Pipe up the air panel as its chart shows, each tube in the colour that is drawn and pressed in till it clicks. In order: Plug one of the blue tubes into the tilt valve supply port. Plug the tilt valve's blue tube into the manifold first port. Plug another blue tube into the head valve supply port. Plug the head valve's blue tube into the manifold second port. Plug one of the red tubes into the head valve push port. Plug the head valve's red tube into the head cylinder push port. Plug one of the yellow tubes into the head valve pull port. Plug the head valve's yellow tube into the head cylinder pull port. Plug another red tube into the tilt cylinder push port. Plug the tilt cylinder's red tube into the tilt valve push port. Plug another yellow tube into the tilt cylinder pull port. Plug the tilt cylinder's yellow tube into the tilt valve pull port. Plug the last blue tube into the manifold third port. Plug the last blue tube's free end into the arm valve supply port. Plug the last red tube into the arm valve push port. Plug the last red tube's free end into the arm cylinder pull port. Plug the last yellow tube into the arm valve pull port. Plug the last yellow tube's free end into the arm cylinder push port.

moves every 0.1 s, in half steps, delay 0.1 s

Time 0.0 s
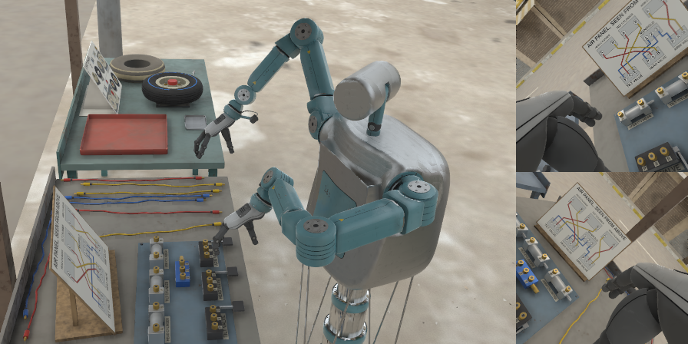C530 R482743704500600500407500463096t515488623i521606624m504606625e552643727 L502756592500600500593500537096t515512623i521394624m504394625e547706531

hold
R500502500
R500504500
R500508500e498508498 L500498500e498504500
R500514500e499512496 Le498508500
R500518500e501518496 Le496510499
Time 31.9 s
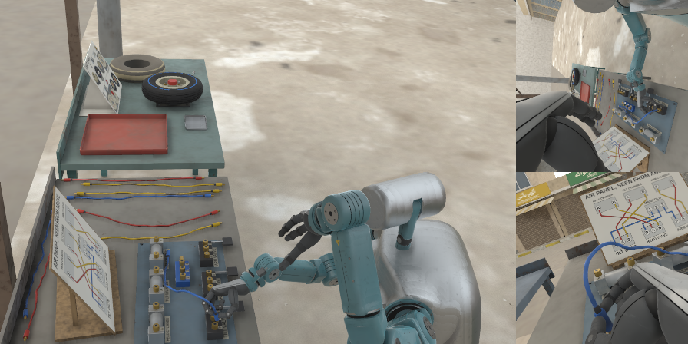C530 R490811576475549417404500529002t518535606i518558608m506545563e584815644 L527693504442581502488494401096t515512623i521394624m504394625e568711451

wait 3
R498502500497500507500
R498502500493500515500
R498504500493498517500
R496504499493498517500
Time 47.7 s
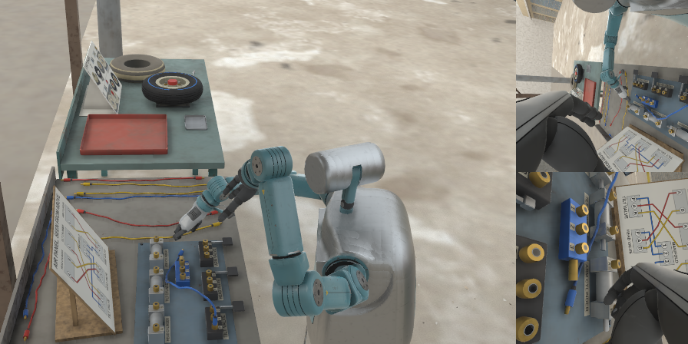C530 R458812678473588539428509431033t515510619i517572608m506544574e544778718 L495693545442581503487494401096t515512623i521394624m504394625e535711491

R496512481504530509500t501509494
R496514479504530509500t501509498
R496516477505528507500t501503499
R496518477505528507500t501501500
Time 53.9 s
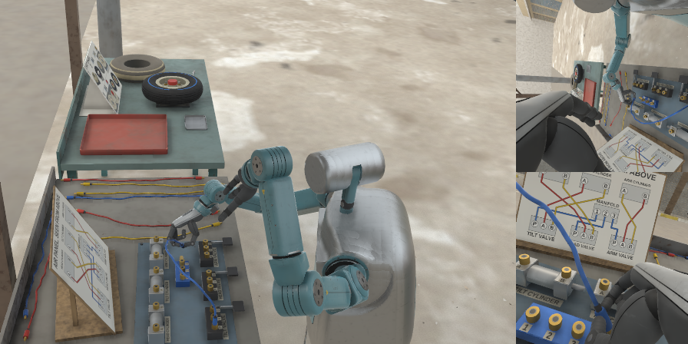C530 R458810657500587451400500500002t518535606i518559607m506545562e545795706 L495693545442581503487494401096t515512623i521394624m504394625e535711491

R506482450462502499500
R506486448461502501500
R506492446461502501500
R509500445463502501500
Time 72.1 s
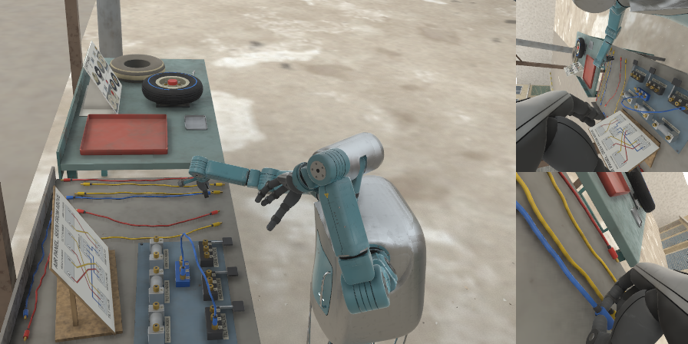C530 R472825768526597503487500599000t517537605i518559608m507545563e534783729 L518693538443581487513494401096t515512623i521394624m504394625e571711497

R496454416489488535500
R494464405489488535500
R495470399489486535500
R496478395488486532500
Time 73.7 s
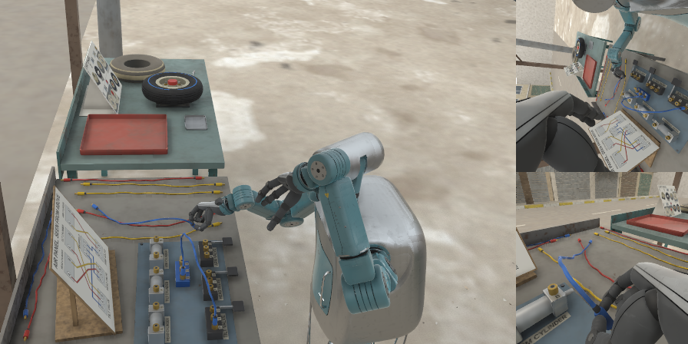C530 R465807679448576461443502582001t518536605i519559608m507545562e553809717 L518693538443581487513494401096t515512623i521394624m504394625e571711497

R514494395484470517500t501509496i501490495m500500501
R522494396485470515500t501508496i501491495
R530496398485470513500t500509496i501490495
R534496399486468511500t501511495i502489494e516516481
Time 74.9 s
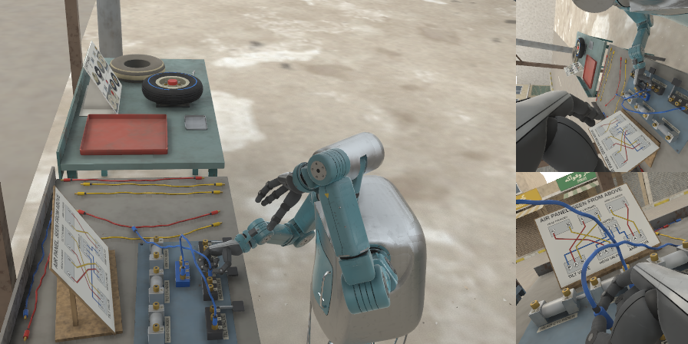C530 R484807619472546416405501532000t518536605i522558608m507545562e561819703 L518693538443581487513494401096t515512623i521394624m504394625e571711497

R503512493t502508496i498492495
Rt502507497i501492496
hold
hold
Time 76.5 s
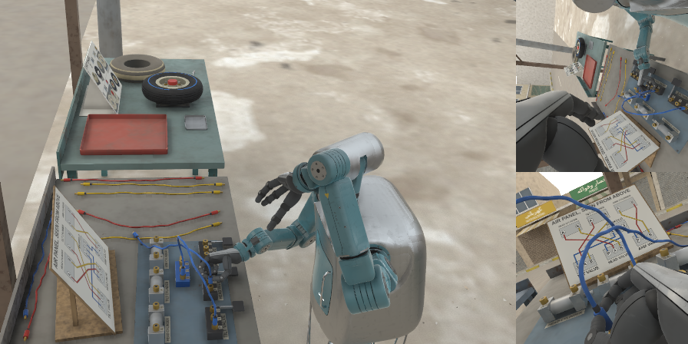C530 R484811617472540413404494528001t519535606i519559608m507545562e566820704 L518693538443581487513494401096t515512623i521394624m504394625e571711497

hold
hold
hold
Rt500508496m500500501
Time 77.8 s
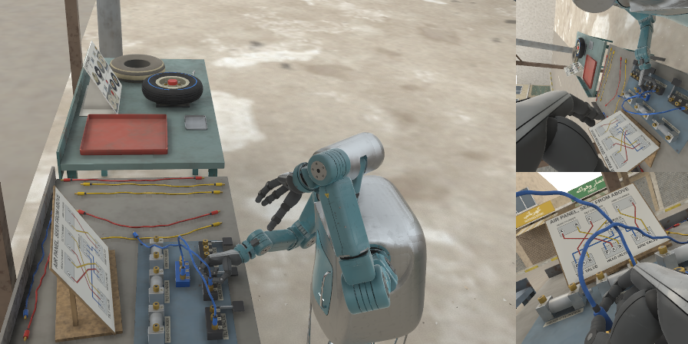C530 R483813617471540413404495529001t519535606i519559608m507545563e567821703 L518693538443581487513494401096t515512623i521394624m504394625e571711497

Rt501515491i503486491
R501504504t501517490i503484490
R503506507502500500500t501518489i503483489
R503508507502500502500
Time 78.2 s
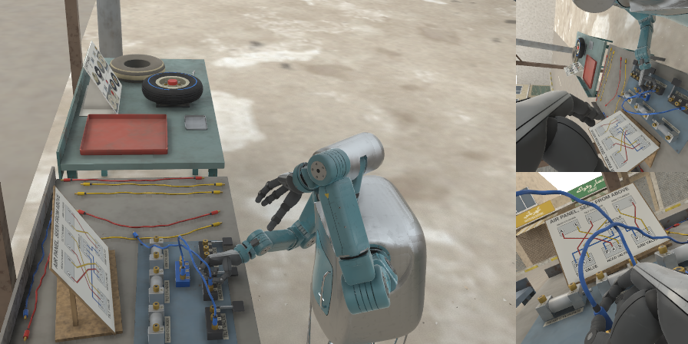C530 R484813618471540413404495529001t519536606i519559608m507545563e567821703 L518693538443581487513494401096t515512623i521394624m504394625e571711497

R501512504503500505500
R502516502503500507500
R504516503503500507500
R504520503505500507500
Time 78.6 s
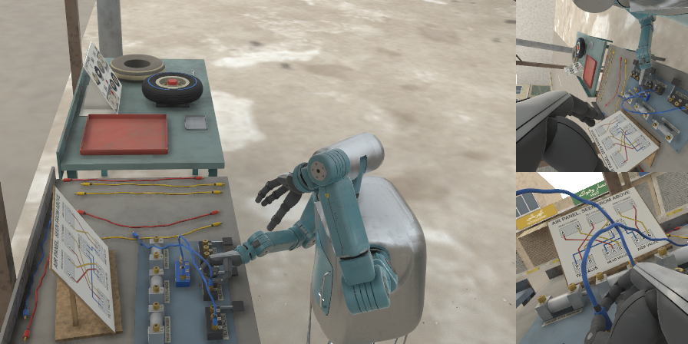C530 R484814618470540413405491529001t519536606i519559608m507545563e569821703 L518693538443581488513494401096t515512623i521394624m504394625e571711497

R502524502505500507500
R502526502503500505500
R502530502
R502530502t499516490
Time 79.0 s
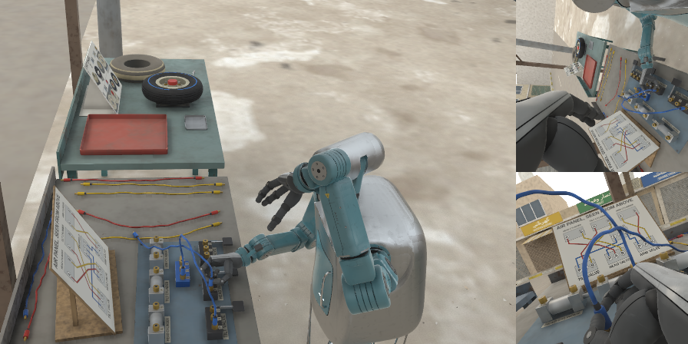C530 R484815618468539414405484528000t521537605i519559608m507545563e571821703 L519693538443581488513494401096t515512623i521394624m504394625e571711497

hold
hold
R500510500t499509495i501489494
R500500500t500501500i500499500
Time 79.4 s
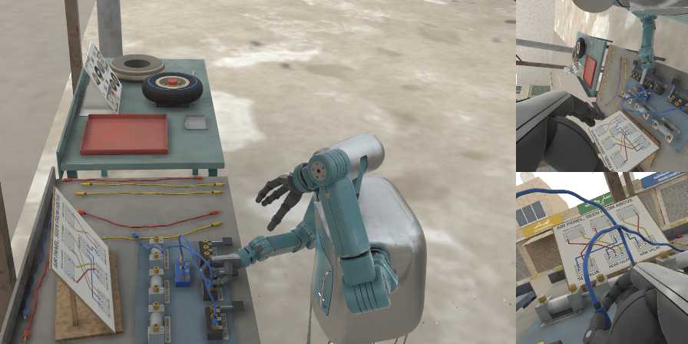C530 R484816618468539414405483528000t521537605i519559608m507545563e571821703 L519693538443581488513494401096t515512623i521394624m504394625e571711497

R500500498t500499500i501500500
R500498502t500499500i500502500
R500488522504498499500t500498501i500502500
R499476547511496498500t500497500i500502500
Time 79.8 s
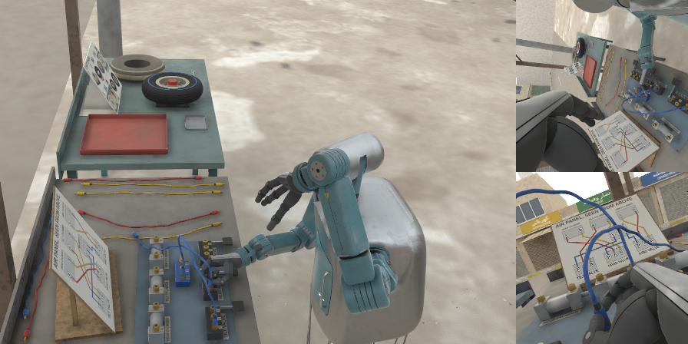C530 R484815618468540414405485528003t521535606i519561608m507545563e571821703 L518693538443581487513494401096t515512623i521394624m504394625e571711497

R485466564523492496500t499493501i500506500m500499504e440440590
R468462569536488493500t498493501i499505499m500498507
R455466563542484492500t497495501m500498507
R451470554544482492500t498498500m500500506
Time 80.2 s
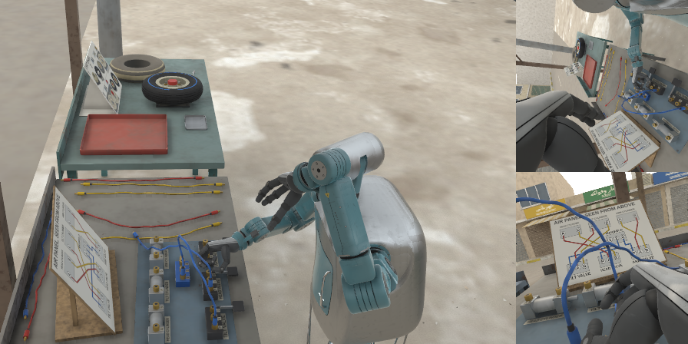C530 R481810631474555421403484520011t520529607i518566608m507544567e559810720 L518693539443581487513494401096t515512623i521394624m504394625e571711497

R450472549546484493500m500501504
R446474547547484491500t499500499m500501503
R445478544544484492500
R443482544544482494500
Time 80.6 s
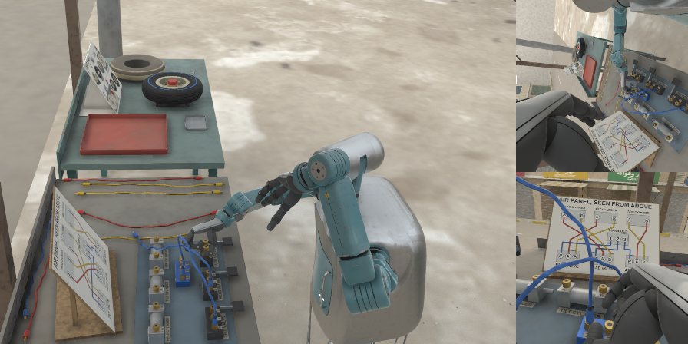C530 R470805642486580441401485503013t518527607i517567607m507544573e541791728 L518693538443581487513494401096t515512623i521394624m504394625e571711497

R440486547546482495500
R435488551545482497500
R432494556543480500500
R427500559542478502500
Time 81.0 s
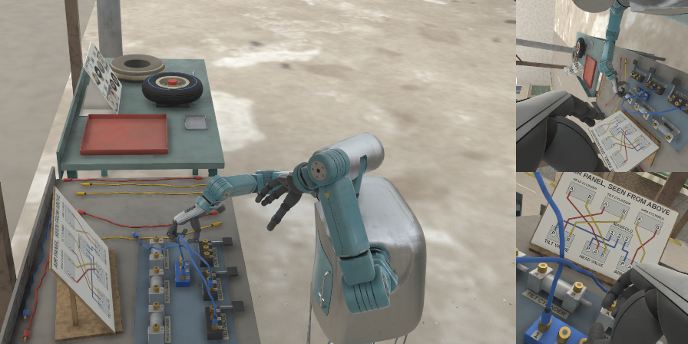C530 R458802653496595469401491486013t517527606i517567607m507544574e529781725 L518693538443581487513494401096t515512623i521394624m504394625e571711497

R424508565542476504500
R422514566541474508500
R426520567538472512500
R433524562538472514500
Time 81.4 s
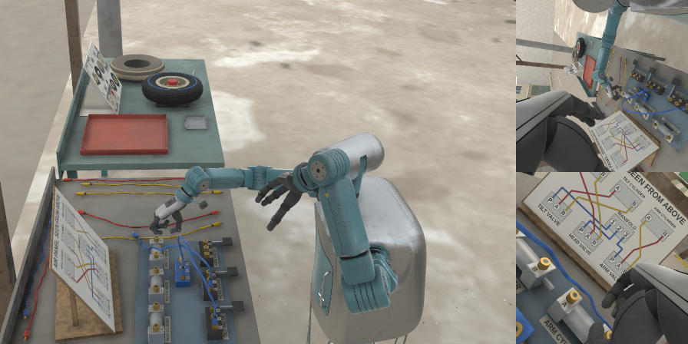C530 R442804668496600498406496467013t517527606i517567607m507544574e522775721 L518693538443581487513494401096t515512623i521394624m504394625e571711497

R440528560535470517500
R445532554535468519500
R449536553533470519500
R454538548530470516500
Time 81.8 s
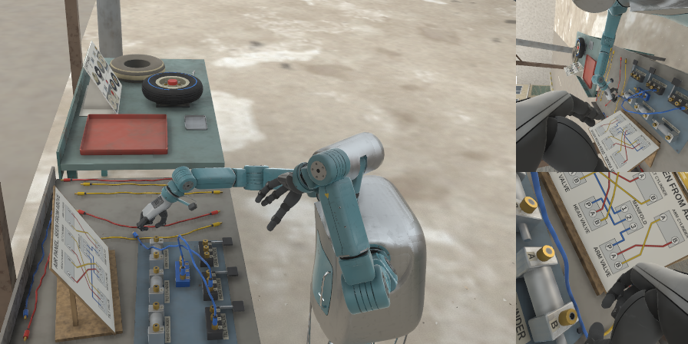C530 R428809682483596522416498446013t517527606i517567607m507544574e519773717 L518693538443581487513494401096t515512623i521394624m504394625e571711497

R461540541526474515500
R466542536520478514500
R476540528514484511500
R484534519511488508500
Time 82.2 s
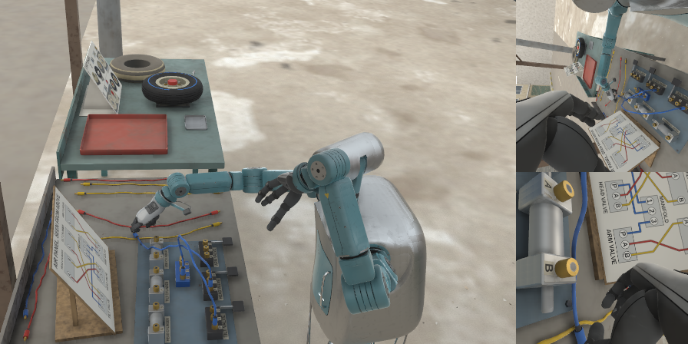C530 R418817692468588535428501431013t517527606i517567607m507544574e518775715 L518693538443581487513494401096t515512623i521394624m504394625e571711497

R490520508
R497508504
hold
hold
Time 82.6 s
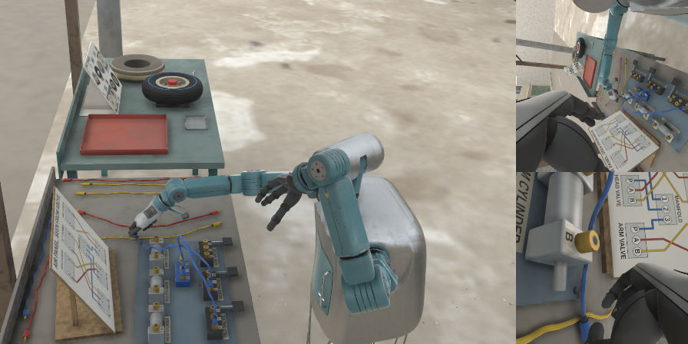C530 R416822694463585537432502427013t517527606i517567607m507544574e517776714 L518693538443581487513494401096t515512623i521394624m504394625e571711497

R503474493500502492500t500497500i500503500
R509446487498504481500t499491501i499508500
R516426483497506473500t498487504i498513504
R523422486496506469500t497485511i498516512
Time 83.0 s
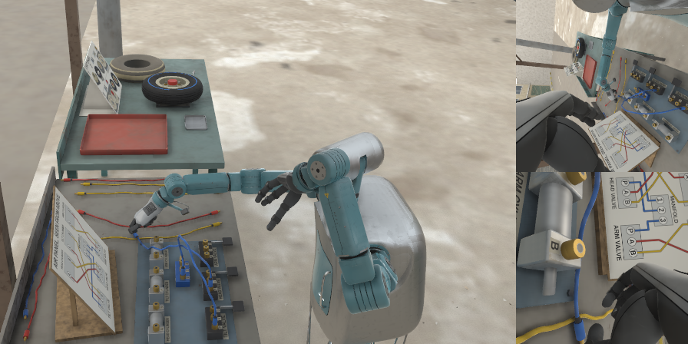C530 R417817693468588537431505428018t517524606i517570608m507544574e516773713 L518693538443581487513494401096t515512623i521394624m504394625e571711497

R527430489496506471500t499486515i499517517
R525446495497504475500t501482513i500514512
R515472497499502485500t501483507i500515504
R504490499t502484501i500512499
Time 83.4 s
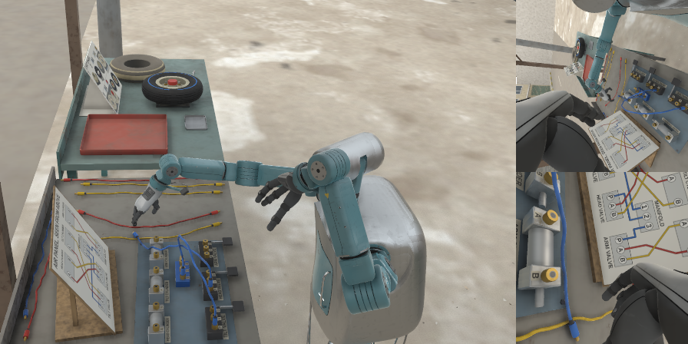C530 R423803691488593535431518430049t515504622i515593625m507544574e511764709 L518693538443581487513494401096t515512623i521394624m504394625e571711497

Rt500490499i500509498
Rt499495499
hold
hold
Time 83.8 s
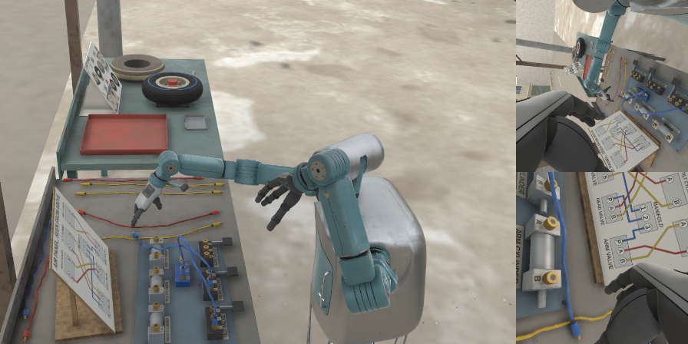C530 R424801691491593535431519430071t516488623i515605623m507544574e511763709 L518693538443581487513494401096t515512623i521394624m504394625e571711497

B504504493
B514512478
B525520461
B533527448
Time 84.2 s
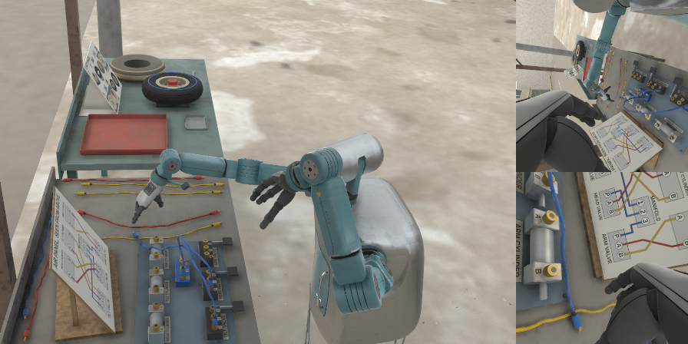C530 R424801697493593536426519435071t515488623i515606623m507544574e512763709 L509693539442581491506494400096t515512623i521394624m504394625e558711494

B538530442
B537530443
B531525451
B522518465
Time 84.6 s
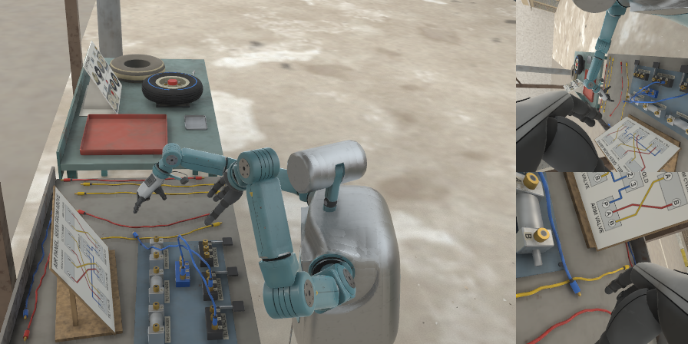C530 R424802711498593536417519447071t515488623i515606623m507544574e513763709 L483693541442581500491494401096t515512623i521394624m504394625e530711490

B511509483
hold
hold
hold
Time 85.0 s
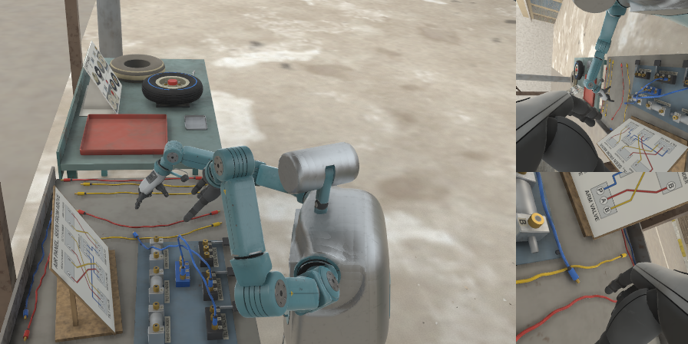C530 R425801715500593536415519451071t515488623i515606623m507544574e514763710 L476693543442581503486494401096t515512623i521394624m504394625e516711489

hold
hold
hold
hold
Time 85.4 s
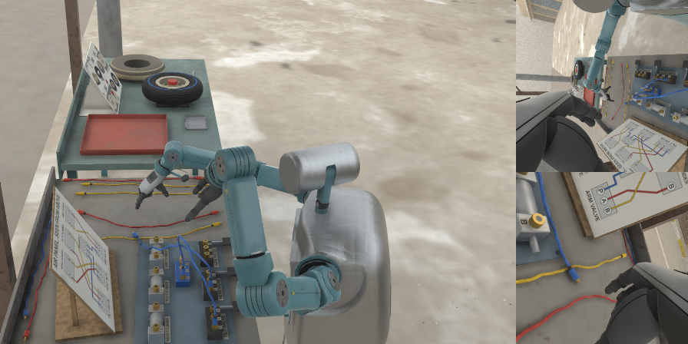C530 R425802715500593536415519451071t515488623i515606623m507544574e514763710 L477693543442581503486494401096t515512623i521394624m504394625e517711489

hold
R505500476497502493500
R509502455495504485500
R506514450492504480500
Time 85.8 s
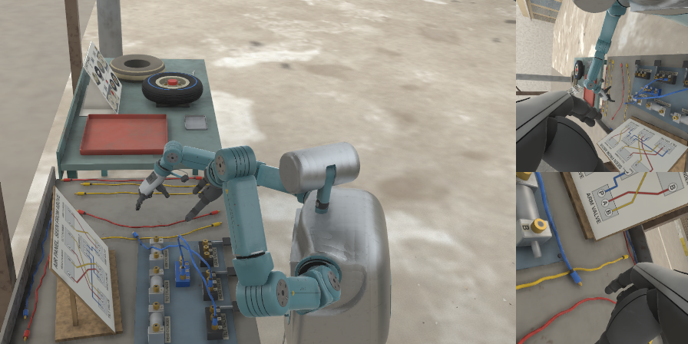C530 R426802712504594535415521452071t515488623i515606623m507544574e514763709 L477693544442581503486494401096t515512623i521394624m504394625e517711489

R502528458490504480500
R501536474492502486500
R500534490497502493500
R500522498
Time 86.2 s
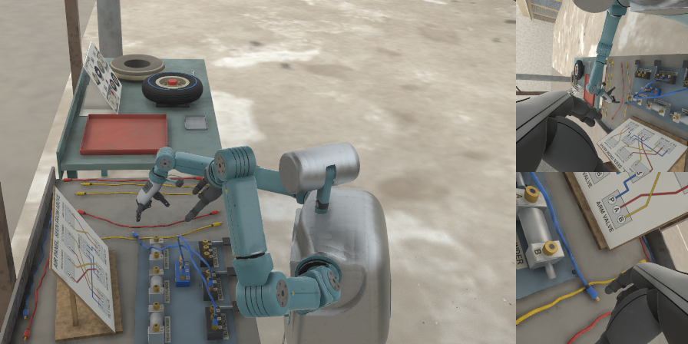C530 R427808704516594530417529452071t515488623i515606623m507544574e508763703 L476693543442581503486494401096t515512623i521394624m504394625e517711489

R500508500500500498500
hold
hold
hold
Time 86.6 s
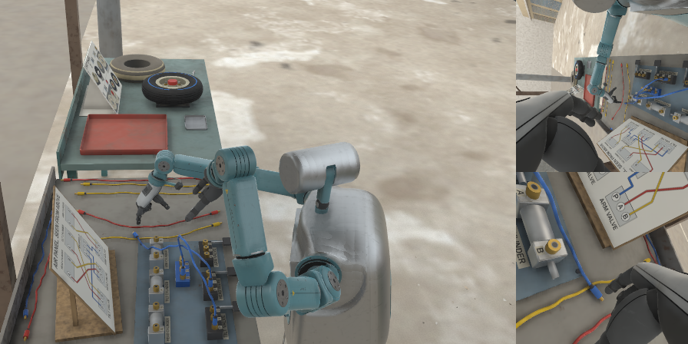C530 R427809704517594530417530452071t515488623i515606623m507544574e508763701 L477693543442581503486494401096t515512623i521394624m504394625e517711489

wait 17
R502514502
R506528503
R507538505500498500500
R507540505
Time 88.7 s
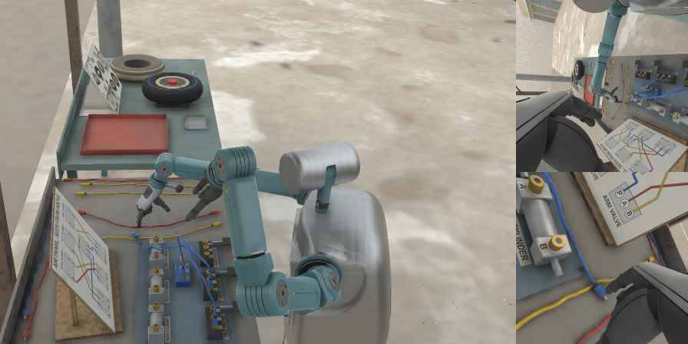C530 R428813705517594530417530452071t515488623i515606623m507544574e508765702 L477693543442581503486494401096t515512623i521394624m504394625e517711489

R507538505
R504532503
R502528502
R498522500
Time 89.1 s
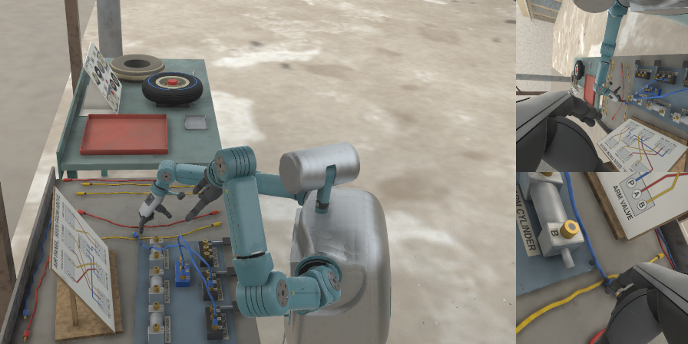C530 R429821706517594530418530452071t515488623i515606623m507544574e510769702 L477693543442581503486494401096t515512623i521394624m504394625e517711489

R491512494
R482504488
R476500485500500502500
R478496488
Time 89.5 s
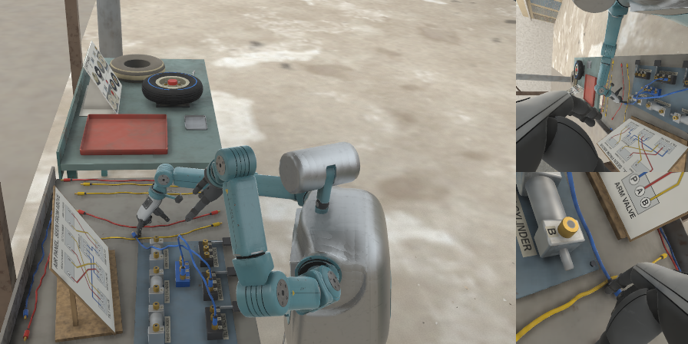C530 R426823704516594530418530451071t515488623i515606623m507544574e508769699 L477693543442581503486494401096t515512623i521394624m504394625e517711489

R487488491500498502500
R493478495501496504500
R491472492502492511500
R486474487505486517500t500507501i500490502
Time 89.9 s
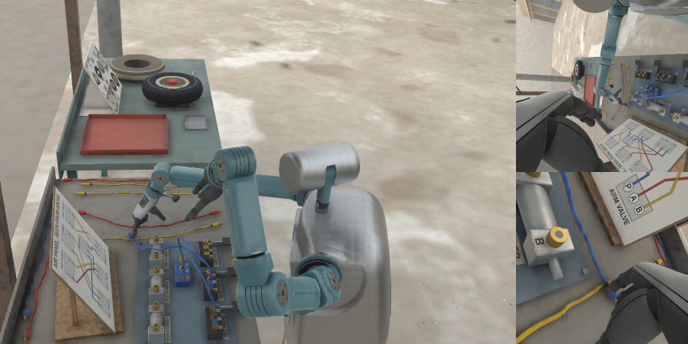C530 R423820702513594530418528450071t515488623i515605623m507544574e506767696 L477693543442581503486494401096t515512623i521394624m504394625e517711489

R483486482506482524500t500513501i500485502
R481498482505482525500t500514500i500483495
R481506480505482525500t499512495i500486489
R481508480505482525500t500512488i501488483
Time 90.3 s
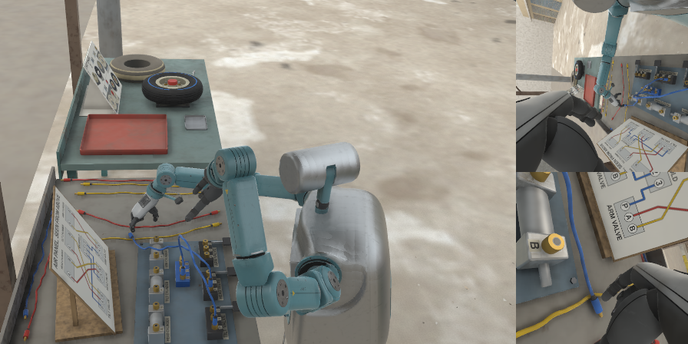C530 R419818699493594534421516441048t516502624i515587622m507544574e510771701 L477693543442581503486494401096t515512623i521394624m504394625e517711489

R481512482505482525500t500512484i501490488e517518516
R481514482506482524500t501509487i502490494
R485514485504484521500t501511493i501490499
R488512488503486517500t501510497i501495500
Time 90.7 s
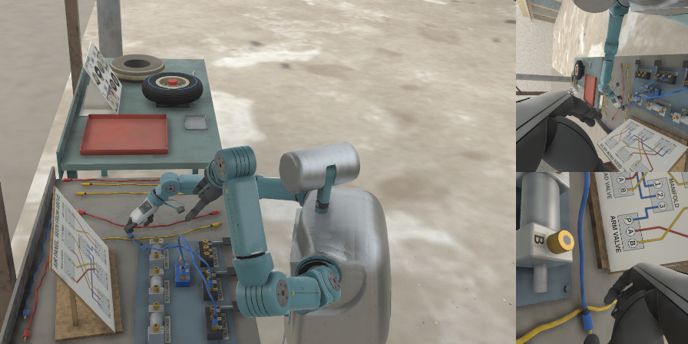C530 R414820695472589536428505431027t516516608i517573608m507544574e513775704 L477693543442581503486494401096t515512623i521394624m504394625e517711489

R490510490502490513500t500505499i500496500
R491508492502492511500
Ri500498500
Rt500501500
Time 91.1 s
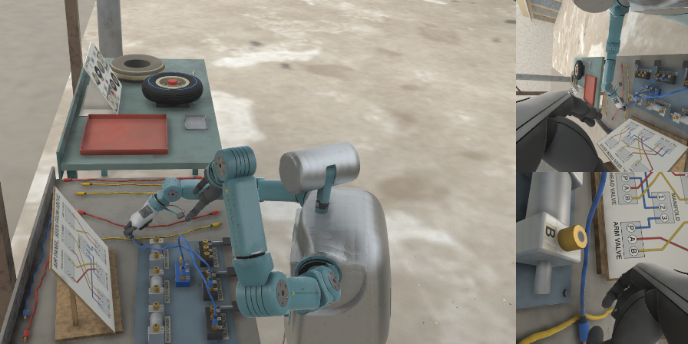C530 R412822693462585535433500426017t516523606i517568608m507544574e515778704 L476693543442581503486494401096t515512623i521394624m504394625e517711489

Rt501503500
Rt501500500i500499500
Rt501503499i501496498m500500499
Rt500501500i500499500m500500501
R500502500t500503499i500498499m500500499
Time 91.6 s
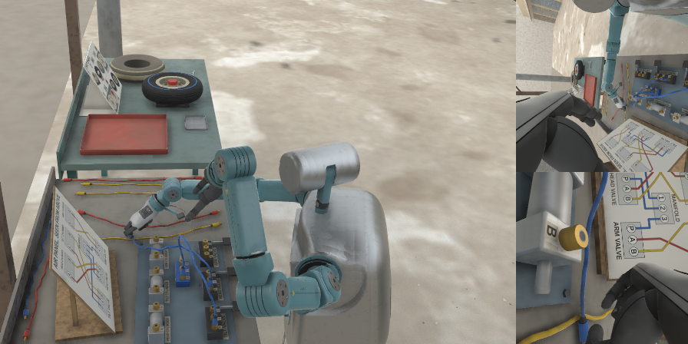C530 R412822693461585535433500426013t517526606i518565607m507544573e515778704 L477693543442581503486494401096t515512623i521394624m504394625e517711489

R495512505502504502500t500501501i500502501m500500501
R490522508502506502500
R488530512502508502500
R487532514502508502500
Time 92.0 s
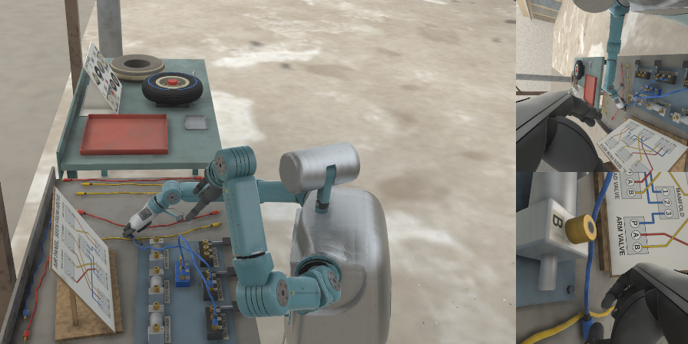C530 R410825694462585537431500428012t517527607i518566608m507544574e515779703 L477693543442581503486494401096t515512623i521394624m504394625e517711489

R489530512
R489524512500502500500
R492518509500502500500
R495514507
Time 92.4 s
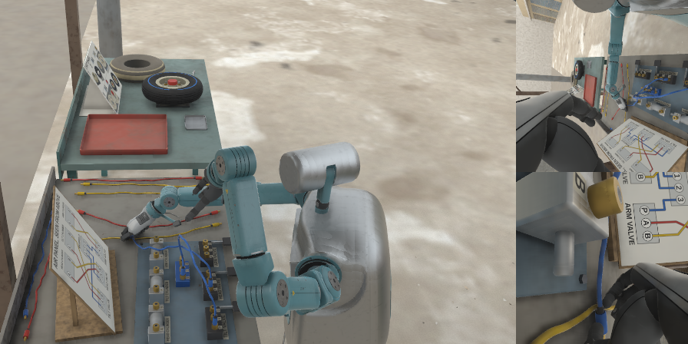C530 R408830697462584538428499430012t517527607i518566607m507544574e513780699 L477693543442581503486494401096t515512623i521394624m504394625e517711489

R497514506i499502501
hold
R501512504t501505500i500498503
Rt500505500i500498503
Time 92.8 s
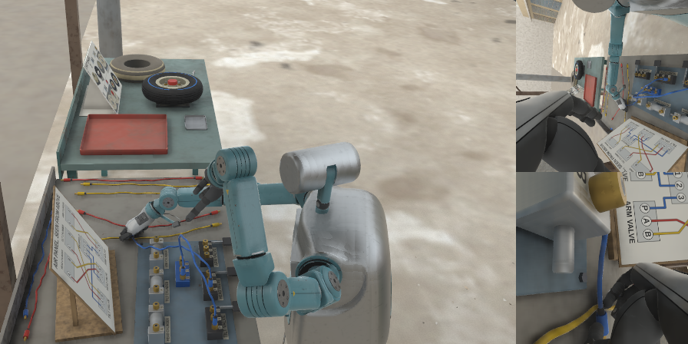C530 R407831697462584538428499430012t517527607i518565605m507544574e512780698 L477693543441581503486494401096t515512623i521394624m504394625e517711489

Ri500498502
Rt500503500i500502502
hold
Rt500502500i499502502
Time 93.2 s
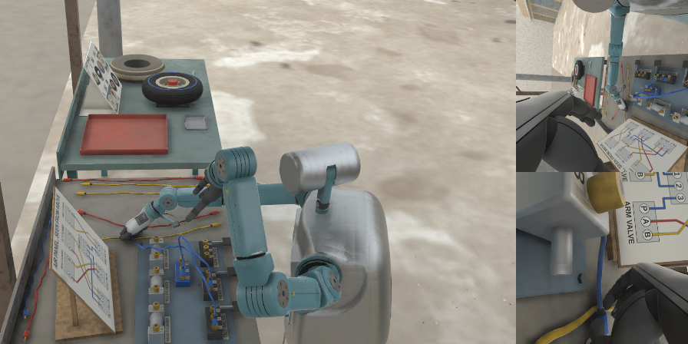C530 R407830697461584538428498430006t518533607i518563606m507544574e512780698 L477693543442581503486494401096t515512623i521394624m504394625e517711489

Rt500502500
Rt500502500
Rt500502499
Rt500502499
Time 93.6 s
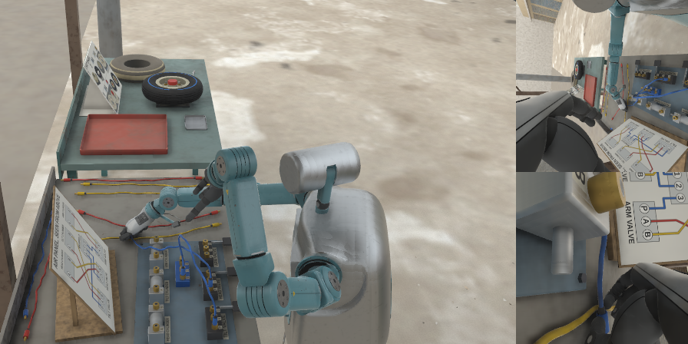C530 R407830697461584538428498430004t518535607i518564606m507544574e512780698 L477693543442581503486494401096t515512623i521394624m504394625e517711489

hold
Rt500501500
Rt500501500
hold
Rt500500499i500499501
Rt501507495i501492498m500500497
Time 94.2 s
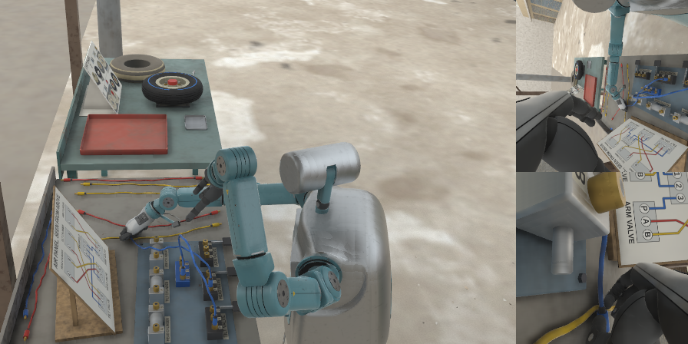C530 R407830697461584538428498430002t518537606i518564606m507544574e512780698 L477693543441581503486494401096t515512623i521394624m504394625e517711489

Rt502513492i503487495
Rt502514491i503486494m500500497
Rm500500497
Rt502514491i501486494m500500497
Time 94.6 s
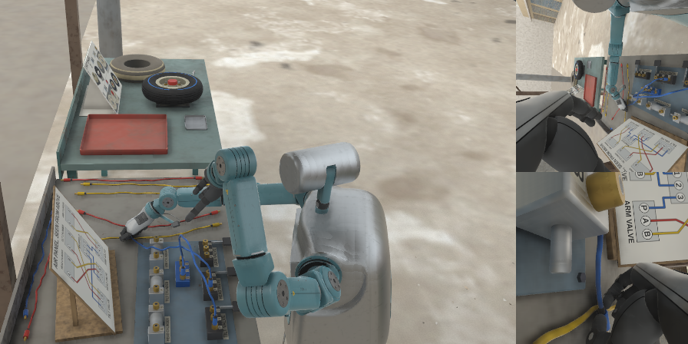C530 R407830697461584538428498431001t518537605i520562606m507544571e512780698 L477693543442581503486494401096t515512623i521394624m504394625e517711489

Rm500500497
Rm500500497
Rm500500497
hold
